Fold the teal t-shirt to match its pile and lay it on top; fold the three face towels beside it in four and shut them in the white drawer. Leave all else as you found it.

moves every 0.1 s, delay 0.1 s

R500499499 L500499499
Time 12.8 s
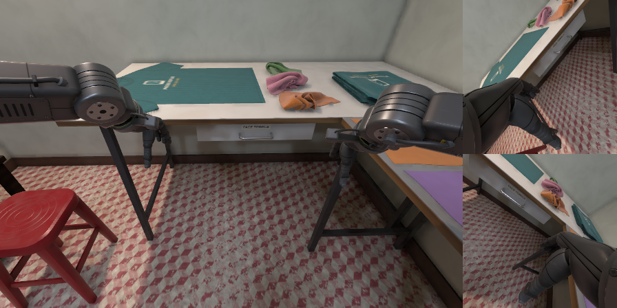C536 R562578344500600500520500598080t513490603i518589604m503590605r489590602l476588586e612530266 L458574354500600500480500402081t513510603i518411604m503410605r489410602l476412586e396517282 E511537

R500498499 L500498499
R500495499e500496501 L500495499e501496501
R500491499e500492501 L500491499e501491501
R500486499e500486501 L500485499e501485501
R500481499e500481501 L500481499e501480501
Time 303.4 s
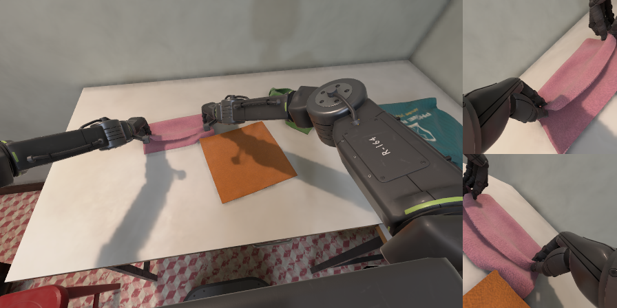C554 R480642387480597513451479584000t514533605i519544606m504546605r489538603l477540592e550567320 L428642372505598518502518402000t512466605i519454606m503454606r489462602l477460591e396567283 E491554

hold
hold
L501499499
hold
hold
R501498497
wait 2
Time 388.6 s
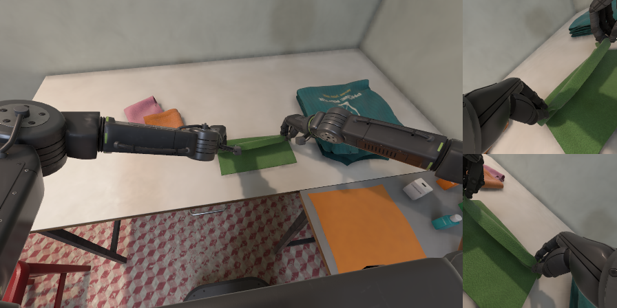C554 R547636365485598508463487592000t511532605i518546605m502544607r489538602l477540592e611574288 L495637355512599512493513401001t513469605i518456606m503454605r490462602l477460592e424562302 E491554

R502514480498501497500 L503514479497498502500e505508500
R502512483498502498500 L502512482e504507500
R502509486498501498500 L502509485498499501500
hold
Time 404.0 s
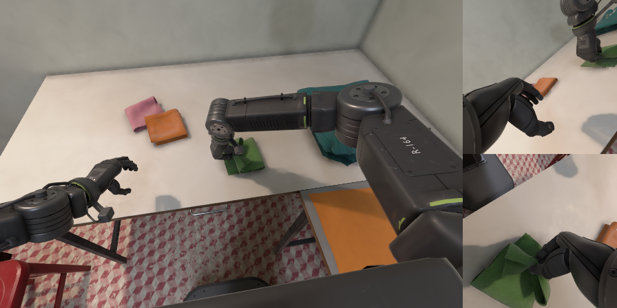C554 R503640351556577530422562487003t513530605i518546606m505546606r489544603l475546593e562567320 L436622318517594529490531405045t513489604i517432606m503432605r489432602l477430592e373555241 E491554

R492498497497501513500t500482499i499518499m499516499
R489499497497501514500t500489500i499510499r501507498l502507499
R487499497497502514500i500503500r501505499l501503499
R485498496497503515500
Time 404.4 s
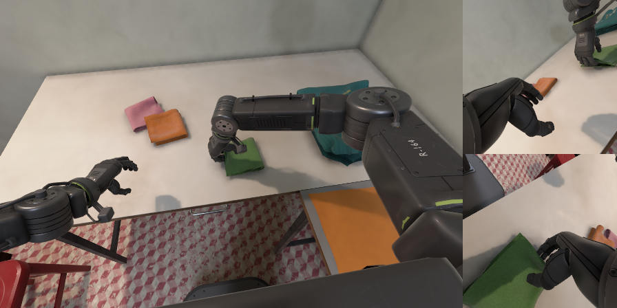C554 R499640350544585527414549487037t513514604i517565605m504564605r489562602l477565592e565569319 L436622318517594529490531405045t513489604i517432606m503432605r489432602l477430592e373555241 E491554

R484498495496503515500t500501500
R483496496496503515500
R484495496496504514500
R487494496496505513500
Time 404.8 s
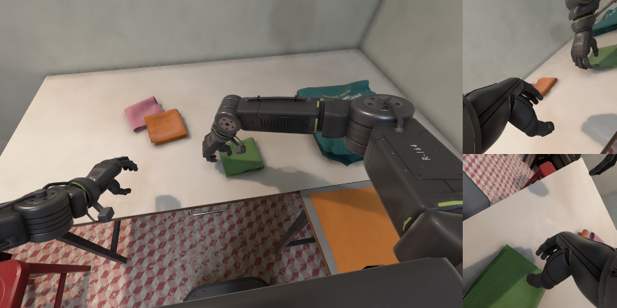C554 R493639348530593522406533488037t513515604i518564605m503564605r490565602l477566592e568572318 L436622318517594529490531405045t513489604i517432606m503432605r489432602l477430592e373555241 E491554

R492492496496506512500
R497490496496507511500
R502488497497508510500
R504486496497509509500e516497497
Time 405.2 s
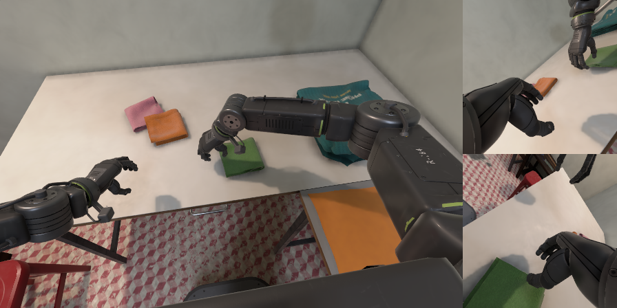C554 R490637347518597515402520494037t513515604i518564605m503564605r490565602l477566592e571574317 L436622318517594529490531405045t513489604i517432606m503432605r489432602l477430592e373555241 E491554

R506483496497511508500
R507481495497513507500
R510479495497514507500
R512478494497515506500
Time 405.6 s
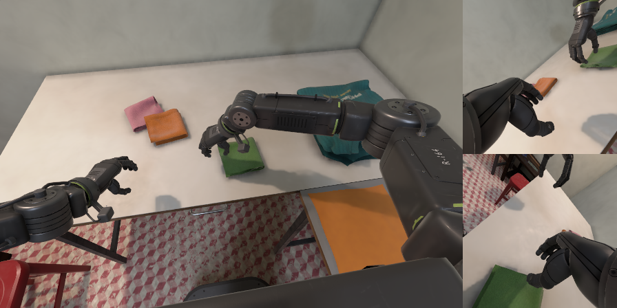C554 R491631346511599510401510506037t513515604i518564605m503564605r490565602l477566592e577572315 L436622318517594529490531405045t513489604i517432606m503432605r489432602l477430592e373555241 E491554

R513480495497513504500
R511484496498511503500
R508490497
R504495498499503501500
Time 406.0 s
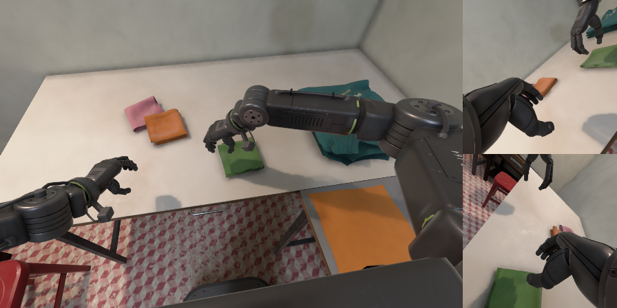C554 R495625344507600506402506521037t513515604i518564605m503564605r490565602l477566592e583570313 L436622318517594529490531405045t513489604i517432606m503432605r489432602l477430592e373555241 E491554

hold
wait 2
R501499500
R501499501 B498500500
R500499503 B497500500
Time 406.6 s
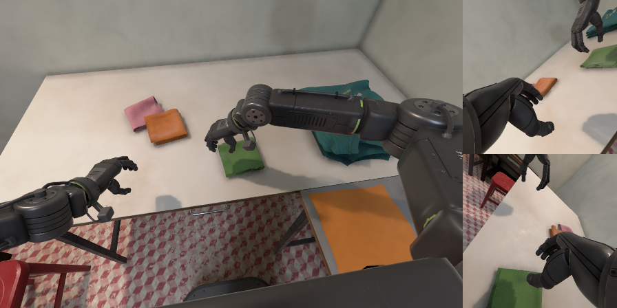C554 R495624344507600505403505522037t513515604i518564605m503564605r490565602l477566592e584570313 L436622318517594529490531405045t513489604i517432606m503432605r489432602l477430592e373555241 E491554

R500499504 B495500500
R500499506 B493500500
R500500509 B491500500
R499499510 B490500501
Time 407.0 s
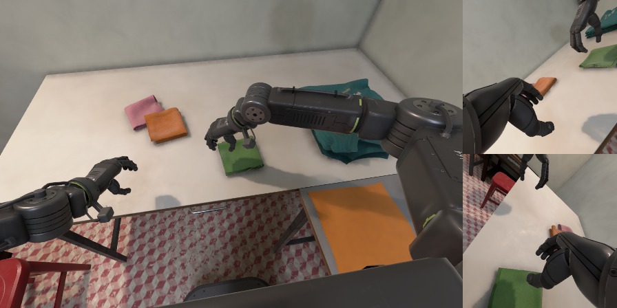C554 R495624346507600505403505522037t513515604i518564605m503564605r490565602l477566592e584570313 L436622318517594529490531405045t513489604i517432606m503432605r489432602l477430592e373555241 E491554

R499499512 B489500501
R499499514 B488500500
R499500515 B487500500
R499500516 B486500500
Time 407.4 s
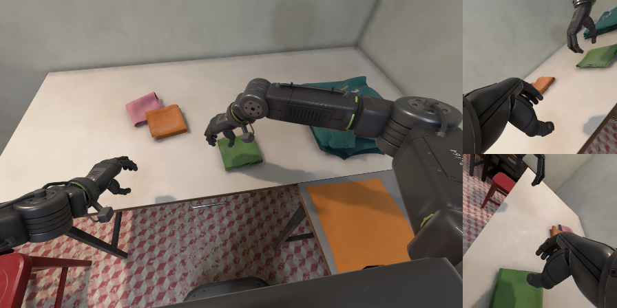C554 R495624350507600505403505522037t513515604i518564605m503564605r490565602l477566592e582570314 L436622318517594529490531405045t513489604i517432606m503432605r489432602l477430592e373555241 E491554

R499499517 B485500501
R499499518 B485500501
R498499519 B484500500
R498499520 B484500500
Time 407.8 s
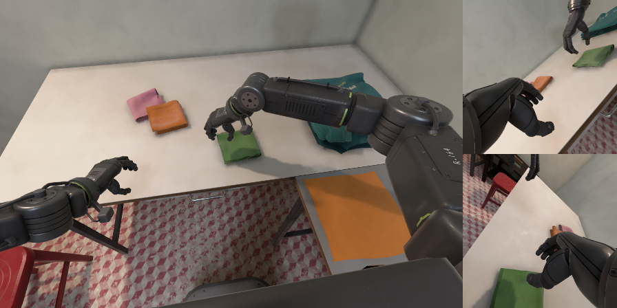C554 R494624356507600505403505522037t513515604i518564605m503564605r490565602l477566592e579570315 L436622318517594529490531405045t513489604i517432606m503432605r489432602l477430592e373555241 E491554

R498499519 B484500501
R499499519e486497505 B484500501
R499500518 B484500500
R499499518501501500500 B485500500
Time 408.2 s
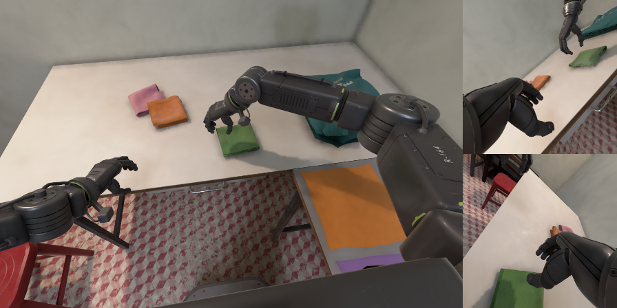C554 R493624363507600505403505522037t513515604i518564605m503564605r490565602l477566592e574570316 L436622318517594529490531405045t513489604i517432606m503432605r489432602l477430592e373555241 E491554

R499500517 B486500501
R499499517 B487500501
R499500515 B488500500
R499499514 B489500500
